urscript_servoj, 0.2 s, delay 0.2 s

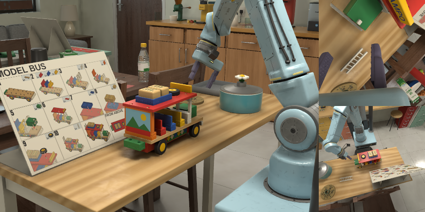R joints 1 21 -37 108 21 80 -55, 485 -142 189, 21 43 -88, 41 78 47, 66. Torso joints 435. Camera -273 1010 485, 59 -76 -28, -79 -62 0
servoj([0.0219, 0.3750, -0.6458, 1.8936, 0.3722, 1.4044, -0.9529])
rq_move(21)
set_torso([0.435])

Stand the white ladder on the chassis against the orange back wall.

servoj([0.1963, 0.4591, -0.4949, 1.7881, 0.3038, 1.4625, -1.4888])
